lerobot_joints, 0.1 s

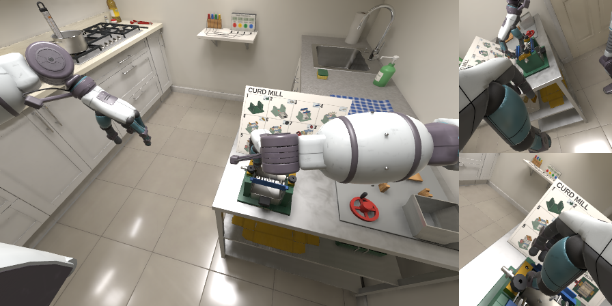R joints 91 39 -104 132 26 -82 96, 538 -12 1043, 17 3 -98, 98 12 17, 29, tips 22 36 152, 34 86 155, 9 86 154. L joints 60 84 -54 115 118 -71 -61, 472 384 1132, 1 0 -100, -9 100 0, 50, tips 21 -9 153, 21 -106 155, 9 -54 92. Torso joints 568. Base. Camera 106 12 1546, 65 11 -75, 16 -99 0
{"right_j1.pos": 90.5, "right_j2.pos": 39.2, "right_j3.pos": -104.1, "right_j4.pos": 132.3, "right_j5.pos": 26.3, "right_j6.pos": -81.6, "right_j7.pos": 96.2, "right_grip.pos": 25, "right_thumb_x.pos": 21.6, "right_thumb_y.pos": 36.4, "right_thumb_z.pos": 152.0, "right_index_x.pos": 33.8, "right_index_y.pos": 86.2, "right_index_z.pos": 154.5, "right_middle_x.pos": 9.3, "right_middle_y.pos": 85.9, "right_middle_z.pos": 154.3, "left_j1.pos": 60.0, "left_j2.pos": 84.2, "left_j3.pos": -53.9, "left_j4.pos": 114.5, "left_j5.pos": 118.0, "left_j6.pos": -70.7, "left_j7.pos": -61.3, "left_grip.pos": 42, "left_thumb_x.pos": 21.3, "left_thumb_y.pos": -9.5, "left_thumb_z.pos": 153.1, "left_index_x.pos": 21.4, "left_index_y.pos": -106.1, "left_index_z.pos": 154.8, "left_middle_x.pos": 8.9, "left_middle_y.pos": -54.3, "left_middle_z.pos": 92.5, "t1.pos": 567.8, "forward.pos": 0.0, "left.pos": 0.0, "turn_left.pos": 0.0}

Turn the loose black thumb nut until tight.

{"right_j1.pos": 89.8, "right_j2.pos": 39.1, "right_j3.pos": -104.2, "right_j4.pos": 134.7, "right_j5.pos": 25.3, "right_j6.pos": -82.9, "right_j7.pos": 96.4, "right_grip.pos": 31, "right_thumb_x.pos": 19.1, "right_thumb_y.pos": 28.7, "right_thumb_z.pos": 153.1, "right_index_x.pos": 33.8, "right_index_y.pos": 86.3, "right_index_z.pos": 154.1, "right_middle_x.pos": 9.3, "right_middle_y.pos": 85.8, "right_middle_z.pos": 154.3, "left_j1.pos": 60.0, "left_j2.pos": 84.3, "left_j3.pos": -53.9, "left_j4.pos": 114.4, "left_j5.pos": 118.2, "left_j6.pos": -70.8, "left_j7.pos": -61.5, "left_grip.pos": 42, "left_thumb_x.pos": 21.5, "left_thumb_y.pos": -9.4, "left_thumb_z.pos": 153.2, "left_index_x.pos": 21.4, "left_index_y.pos": -105.9, "left_index_z.pos": 154.8, "left_middle_x.pos": 8.9, "left_middle_y.pos": -54.3, "left_middle_z.pos": 92.6, "t1.pos": 567.8, "forward.pos": -0.1, "left.pos": 0.0, "turn_left.pos": 0.0}
